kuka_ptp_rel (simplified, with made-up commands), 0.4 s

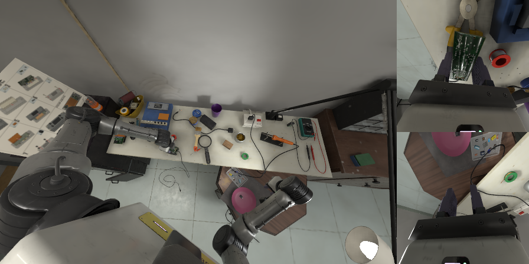R joints 3 -9 14 115 -11 -115 2, 384 -277 169, 0 0 -100, 34 94 0, 30. L joints 32 57 -87 105 43 -58 -19, 304 312 37, -1 0 -100, 99 16 -1, 43. Torso joints 492. Base. Head 32 68. Camera 208 30 866, 32 20 -93, 53 -85 0

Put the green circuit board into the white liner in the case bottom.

L: PTP_REL {A1 0.49, A2 0.96, A3 0.28, A4 1.79, A5 0.35, A6 -1.05, A7 0.19}
L: GRIP(32.5)
